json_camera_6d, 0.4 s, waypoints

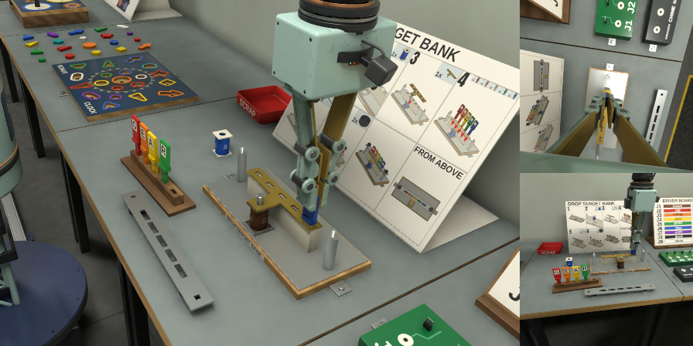R 74 25 698, -6 84 54, -85 24 -47, 5. Base. Camera 506, 6 -84 -54
{"arm": {"position": [0.074, 0.025, 0.698], "rotation": [0.523, 0.485, -0.701, -0.850, 0.241, -0.468], "gripper": 0.005}, "base": [0.000, 0.000, 0.000]}

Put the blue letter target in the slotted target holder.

{"arm": {"position": [0.072, -0.022, 0.670], "rotation": [0.523, 0.485, -0.701, -0.850, 0.241, -0.468], "gripper": 0.000}, "base": [0.000, 0.000, 0.000]}
